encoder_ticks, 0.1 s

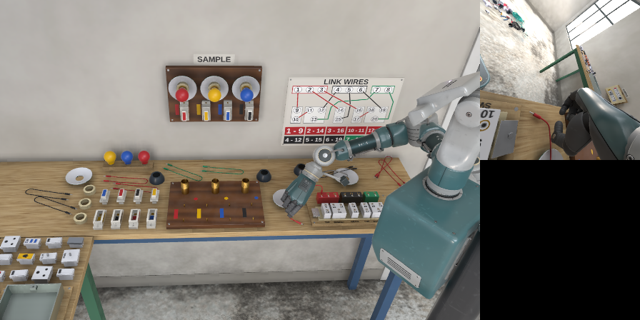R joints 73 47 -99 101 -64 39 93, 468 -26 892, 25 22 -94, -41 91 11, 5, tips 18 33 106, 18 62 108, 6 43 75, -10 40 66, -21 39 59. Torso joints 752. Base. Camera -174 769 1916, 59 -51 -63, -63 -77 3
2875,2583,925,3197,1315,2497,3103,5,18,33,106,18,62,108,6,43,75,-10,40,66,-21,39,59,752,0,0,2048

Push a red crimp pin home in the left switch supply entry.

2875,2558,927,3154,1350,2564,3087,7,18,31,106,18,63,108,6,43,75,-10,40,66,-21,39,59,752,0,0,2048
